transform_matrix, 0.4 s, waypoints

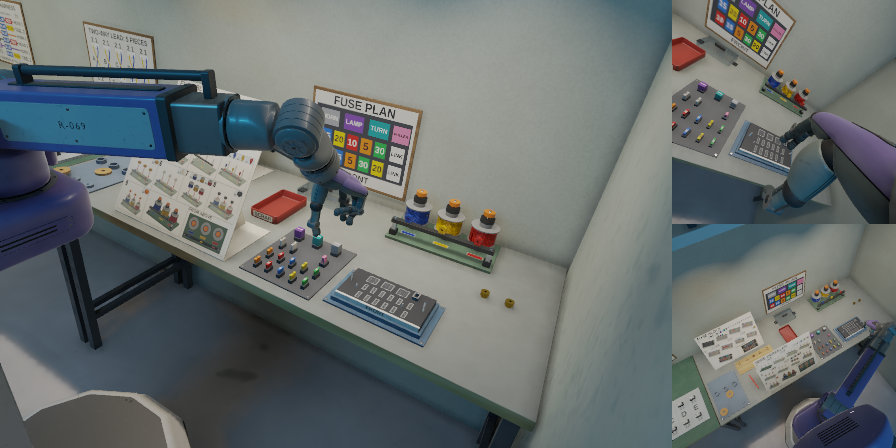R 341 -512 260, -1 0 -100, 97 -24 -1, 64, tips 15 9 122, 24 88 123, 6 87 123, -9 32 78, -19 32 71. Base. Camera -279 -839 656, 77 40 -49, 50 -86 10
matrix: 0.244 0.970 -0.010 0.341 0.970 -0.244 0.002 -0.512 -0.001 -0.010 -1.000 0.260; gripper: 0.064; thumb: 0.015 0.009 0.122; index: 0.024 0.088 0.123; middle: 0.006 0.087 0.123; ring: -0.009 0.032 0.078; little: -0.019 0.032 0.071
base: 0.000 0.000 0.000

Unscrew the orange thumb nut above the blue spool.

matrix: 0.552 0.834 -0.001 0.472 0.834 -0.552 0.000 -0.430 0.000 -0.001 -1.000 0.245; gripper: 0.052; thumb: 0.015 0.014 0.122; index: 0.024 0.081 0.123; middle: 0.006 0.080 0.123; little: -0.018 0.033 0.072
